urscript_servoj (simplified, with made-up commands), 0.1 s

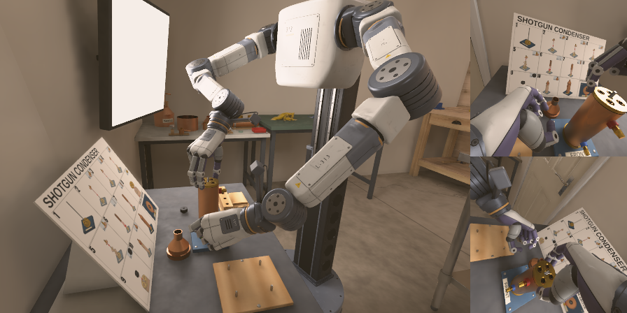R joints 65 8 -99 85 28 -60 72, 531 113 184, 4 0 -100, 91 42 3, 50, tips 15 14 124, 24 80 125, 6 79 125, -10 42 56, -22 42 51. L joints 55 42 -107 60 19 28 110, 569 197 96, -12 -76 -64, -99 15 0, 11, tips 18 -28 107, 18 -66 108, 6 -43 74, -10 -40 66, -21 -39 59. Torso joints 860. Base. Camera 815 694 464, -51 -80 -31, -85 53 3
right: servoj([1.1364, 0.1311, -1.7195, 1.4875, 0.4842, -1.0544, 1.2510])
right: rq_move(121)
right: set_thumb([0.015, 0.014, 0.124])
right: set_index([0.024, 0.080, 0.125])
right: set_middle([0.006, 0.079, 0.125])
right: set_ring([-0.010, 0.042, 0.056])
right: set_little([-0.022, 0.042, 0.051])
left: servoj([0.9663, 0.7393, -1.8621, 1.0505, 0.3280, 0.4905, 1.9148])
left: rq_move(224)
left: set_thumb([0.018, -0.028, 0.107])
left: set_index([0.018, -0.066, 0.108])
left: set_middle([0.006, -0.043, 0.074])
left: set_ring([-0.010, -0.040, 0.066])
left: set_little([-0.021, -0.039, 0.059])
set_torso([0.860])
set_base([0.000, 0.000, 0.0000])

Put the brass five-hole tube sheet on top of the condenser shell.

right: servoj([1.1360, 0.1310, -1.7195, 1.4877, 0.4824, -1.0542, 1.2519])
right: rq_move(116)
right: set_thumb([0.015, 0.012, 0.124])
right: set_index([0.024, 0.082, 0.125])
right: set_middle([0.006, 0.081, 0.125])
left: set_little([-0.021, -0.039, 0.058])
